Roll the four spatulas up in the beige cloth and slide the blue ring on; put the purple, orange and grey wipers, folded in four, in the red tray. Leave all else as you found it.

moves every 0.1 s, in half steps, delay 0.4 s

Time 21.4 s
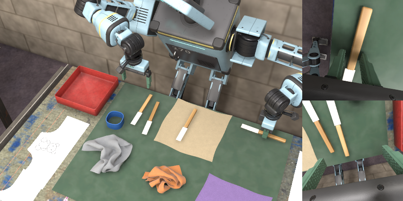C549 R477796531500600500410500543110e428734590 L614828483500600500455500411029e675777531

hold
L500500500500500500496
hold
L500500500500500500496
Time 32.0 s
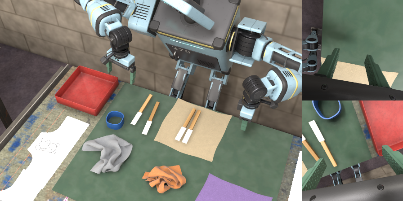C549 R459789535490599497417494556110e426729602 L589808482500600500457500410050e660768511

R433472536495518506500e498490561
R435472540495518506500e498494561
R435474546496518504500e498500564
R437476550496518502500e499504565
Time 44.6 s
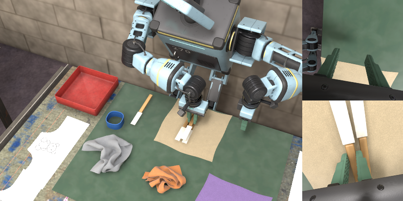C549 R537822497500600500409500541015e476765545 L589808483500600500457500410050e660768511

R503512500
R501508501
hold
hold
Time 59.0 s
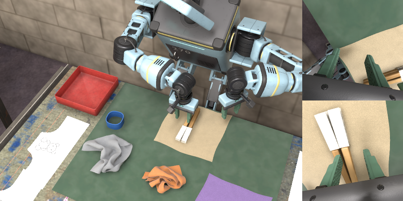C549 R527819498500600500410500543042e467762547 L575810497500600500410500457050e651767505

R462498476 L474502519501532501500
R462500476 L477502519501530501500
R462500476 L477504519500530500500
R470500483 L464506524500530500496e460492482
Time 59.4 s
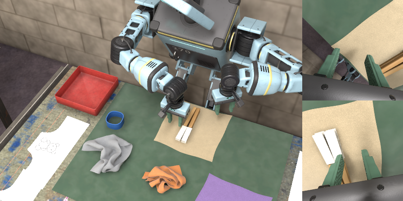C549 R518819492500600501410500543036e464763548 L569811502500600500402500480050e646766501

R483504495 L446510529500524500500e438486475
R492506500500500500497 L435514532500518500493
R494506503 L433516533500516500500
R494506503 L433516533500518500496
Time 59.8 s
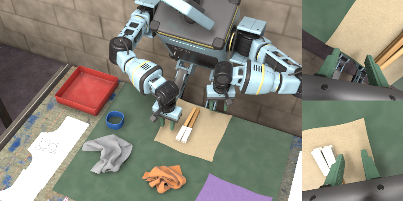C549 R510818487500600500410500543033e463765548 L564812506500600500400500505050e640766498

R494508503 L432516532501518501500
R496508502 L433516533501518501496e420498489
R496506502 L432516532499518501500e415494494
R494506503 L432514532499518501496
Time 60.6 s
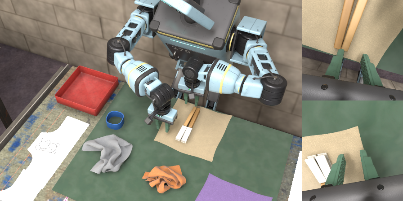C549 R506821487500600500410500543030e460766549 L535818520500600500406501534034e606764489

R503524500 L501524499
R500520500 L503522500
R499516499 L500516500
R499514499 L500514500
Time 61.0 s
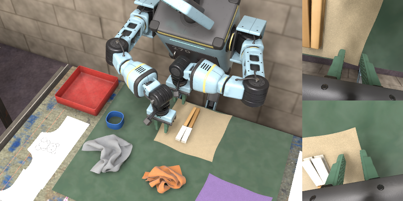C549 R505823487500600500410500543030e459767549 L524822526500600500410500543030e592766489

R500512500 L500512500
R500510500 L500510500
hold
hold
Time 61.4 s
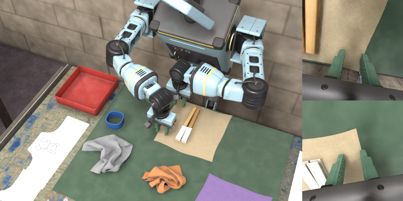C549 R505828487500600500410500543030e459770549 L524827526500600500410500543030e592769489

R503506500500500500496 L501504499500500500495
R503506500500500500490 L504504498499500499490
R504504498500500497496
R506504497500500497497 L506504497501500499497
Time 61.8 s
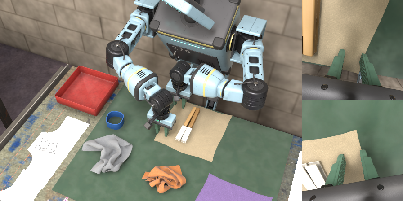C549 R505829487500600500410500543030e459771549 L524828526500600500410500543030e592770489

hold
R504504498500500500497 L506504497500500500497
R506504497 L506504497
R506504497500500500496 L506504497500500497496
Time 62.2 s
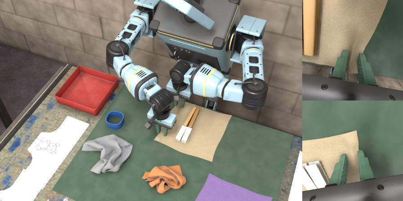C549 R505829487500600500410500543022e459771549 L524828526500600499410500543020e593770489

Re504494498 L506504497
R504504498501500499497 L506504497501500499497
R507504498 L507504498500500500500
R507504498500500500497 L507504498499500499497
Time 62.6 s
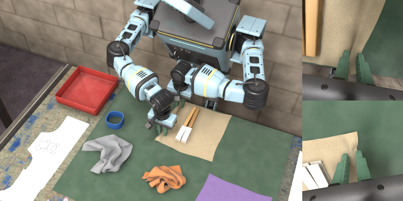C549 R506829487500600500410500544015e459771549 L525828525499600500410499543014e594770489

R506504497 L506504497
R504504498 L504504498
R504504498 L506504497
R504504498 L506504497
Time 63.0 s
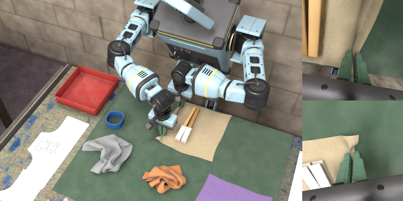C549 R506829487500600500410500544005e460770548 L526828525499600500410499543006e595770489

R504504498
hold
hold
R504494498 L506494497e506490500
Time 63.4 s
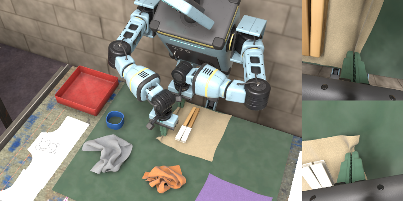C549 R507829486499600500410500544002e461770548 L526828525500600499410500543001e595770489

R508484497 L508482497e507480501
R510476495 L506476497
R508476497 L506476497501500501500
R511476494498498496500 L511476494503500506500
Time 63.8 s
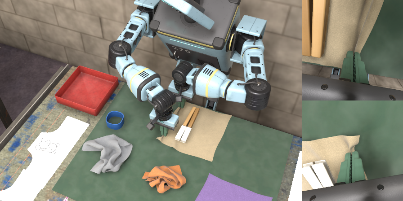C549 R507829486500600500410500544002e461770548 L527828525500600500410500543001e595770489

R518476489497500494500 L518478492504500507500
R521476489497500494500 L520478491506500508500
R521480489497500494500 L521478489505500510500
R522484491497500494500 L524482489505500513500
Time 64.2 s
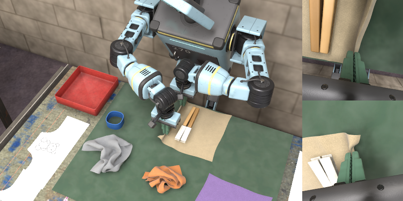C549 R509824485500600500410500544002e463768548 L528823524499600500410499543001e597767489

R525488491498500493500 L524488489506500514500
R525492488498500493500 L525490488507500512500
R524494486497500494500 L525490488507500512500
R522498488497500494500 L524496489508500515500
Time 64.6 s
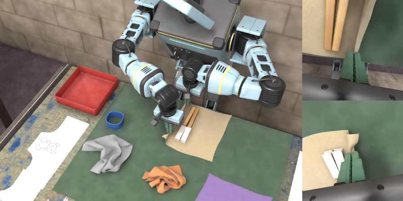C549 R513820483504600498410505544002e466767547 L532819522493600503410492543001e607766489

R524502489497500494500 L524502489509500517500
R524504489 L522504491509500517500
R520504491497500497500 L520502491508500515500
R511504494 L511502494
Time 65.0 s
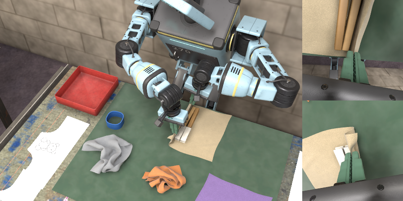C549 R519817480509599496410510543002e469767546 L538816519481598509412479543001e621769491

hold
L500500500500500500500
L500500500
hold
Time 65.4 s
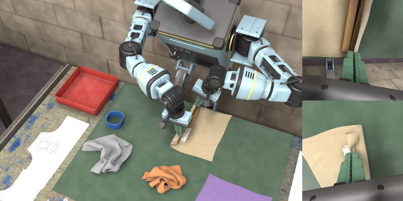C549 R524818478512599494411513543002e473768545 L543817517470594515415466541001e635774495

hold
hold
R506502497500500497500e501498501 L508504497503500506500
R512506493498500496500e506502500 L515508492506500511500
R517508491498500496500e508506500 L518510492506498514500e543512524
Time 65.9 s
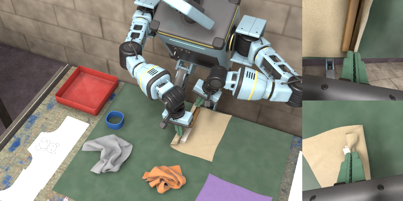C549 R524818478512599494411514543002e473768545 L543817517470594515415466541001e636774495

R515508492498500496500e510506498 L515510492506498514500e545506525
R514508494 L514510494506500511500
R513514495499500499500 L513514495506500511500
R510512495497500497500 L511512494506500514500
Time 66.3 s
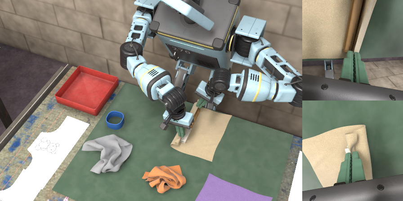C549 R526820477514599493411516543002e474768545 L545818516465592517417461540001e640776497

R507508496 L510510495506500511500
R506504497 L506506497503500506500
hold
hold
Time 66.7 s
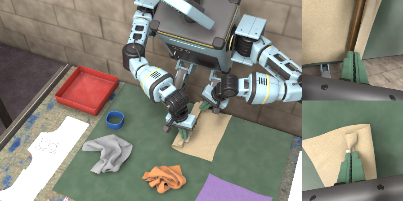C549 R529822476516598492411518543002e477770544 L548821514456587521421451538001e649778502

hold
R500500500500500500514 L500500500500500500507
R500500500500500500507
hold
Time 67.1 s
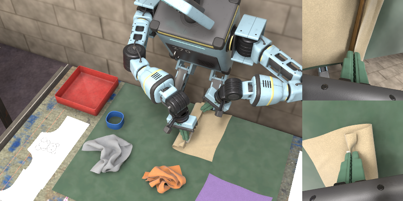C549 R530823475517598492411519543002e477771544 L549822514453585523423447537001e653780505

hold
R500500500500500500509 L500500500500500500509
hold
R500500500500500500505 L500500500500500500503
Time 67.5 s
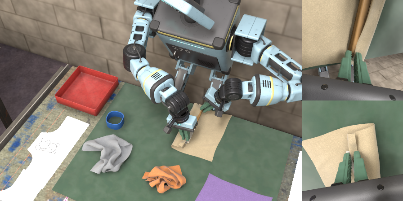C549 R530823475517598492411519543008e477771544 L549822514453585523423447537007e653780505

R500494500 L503494500
R497482500500500497503 L506484497498500496500
R497474500498500496500 L508476497497500494500
R497474500498500496503 L507474496497500494506
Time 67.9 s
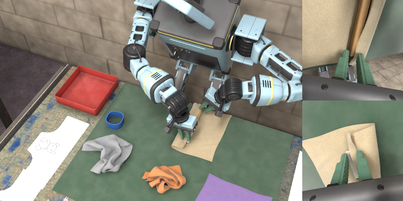C549 R530823475517598492411519543020e477771544 L549822514453585523423447537019e653780505

R499474501 L507476496497500494500
R500474500499500499500 L508476497497500494500
R500480500499500499500 L506482497
L503492497
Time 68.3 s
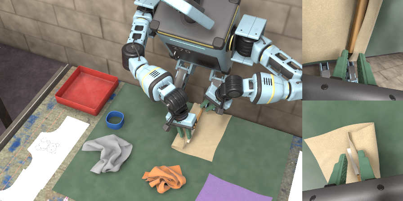C549 R529819475519598491412521542026e476769544 L551818513455587522422450537025e653778505

hold
hold
R499500501500498500506 L504498498500500497512
R489492506501488501500 L521480484497500492500
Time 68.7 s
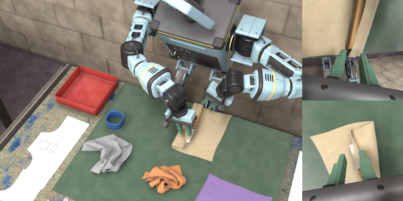C549 R529814476520597490412522542026e475767545 L552813512457588520421453538025e652776504

R479484511502478504510 L539460468494500486518
R475480512500472506500 L548452460492500485500
R475482515500472506506 L550454459492500485520
R475484515500472506500e487484505 L548460452495500490500e503490503
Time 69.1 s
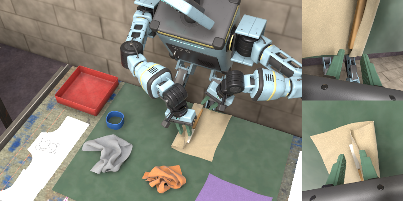C549 R529814476520598491411522541032e475767545 L553813512459589520420454538037e652776505

R474482514502472504506 L548464443498502496525e519490518
R472480512503472506500 L548466440e518488516
R475480512500472506503 L541468445e510492510
R478490512500470506500 L524484465e506498505
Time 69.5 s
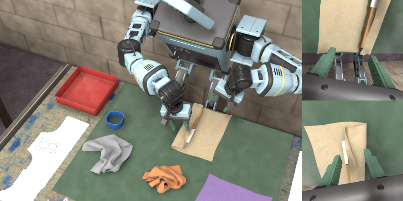C549 R524809479518598495404518522044e472765546 L564802503469594515415465540070e654772506

R476494511500470506503
R478498509502470504500 L500500500
R478496509502468504503
R479498511500468506500
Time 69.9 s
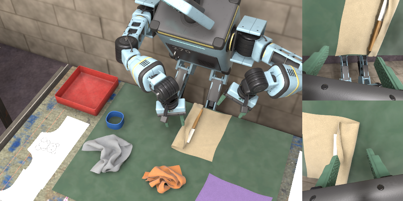C549 R518806482514599499401514500053e469762547 L573795491469594515415466541089e658771509

R479498511500470506503
R478498509500470506500
R476496511500470506503
R478496509500470506500
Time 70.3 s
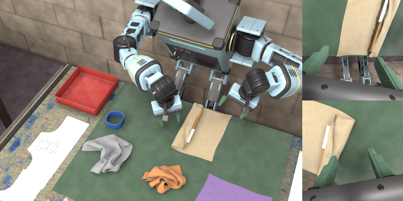C549 R513805483511599503403511479059e468762547 L574795490470594515415466541089e658770509

R478498509502468504504
R478498509502468504500
R478498509500470506500
R479496511500470506500e489486506
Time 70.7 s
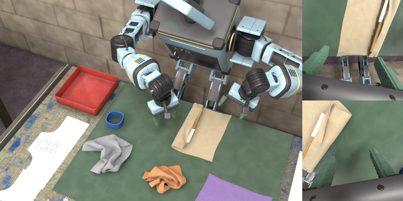C549 R508804486505600505411507454065e465761548 L574795490470594515415466541089e658770509

R478496509500468506506e488486507
R478496509500468506500
R478498509502470504503
R479496508500470503500
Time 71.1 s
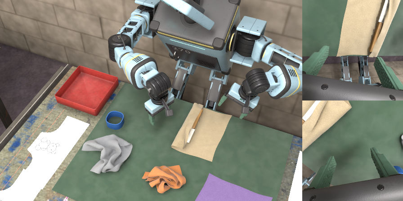C549 R503803488499600507425504434069e462761549 L574795490470594515415466541089e658770509

R478496509499470504503
R478496509500468506500
R476496508500468506503
R478496506500468506500
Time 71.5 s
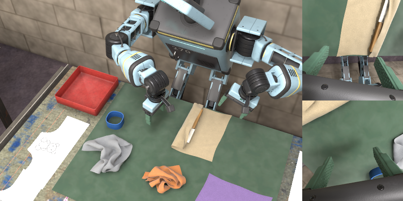C549 R498803490494600506443502418078e459759551 L574795490470594515415466541089e658770509

R479496508502470504503
R479496508502470504500
R478498509500468506503e482492511
R478498509500468506500e481492512
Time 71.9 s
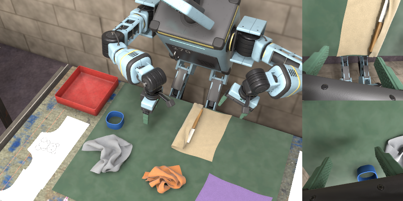C549 R493802492489599504465500406084e455759552 L574795490470594515415466541089e658770509

R476498508500470506500e479496513
R476502508496472507500e476498514
R473504508493472510504e472496518
R472506509491472513500e471494519
